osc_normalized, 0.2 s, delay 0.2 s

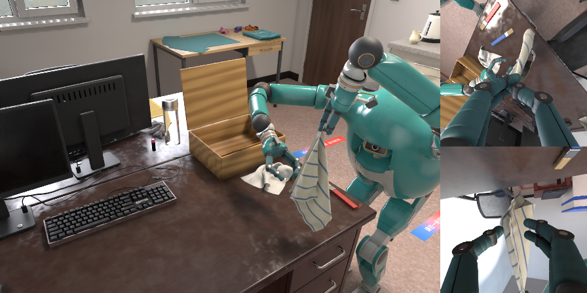R 558 -36 161, 22 90 -38, -97 24 0, 33, tips 0 -25 145, 12 25 146, -12 25 146. L 564 83 390, -2 -30 -95, 76 62 -21, 0, tips 0 -6 141, 12 3 143, -12 -4 147. Base. Camera 1256 599 810, -48 -72 -51, -83 55 1

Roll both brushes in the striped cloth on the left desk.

[0.021, 0.077, -0.026, 0.008, -0.004, -0.004, 0.55, 0.000, 0.007, 0.004, 0.000, -0.006, 0.004, 0.000, 0.000, 0.000, -0.001, 0.001, -0.002, 0.000, 0.000, 0.000, 1.00, 0.000, 0.000, 0.000, 0.000, 0.000, 0.000, 0.000, 0.000, 0.000, 0.000, 0.000, 0.000]
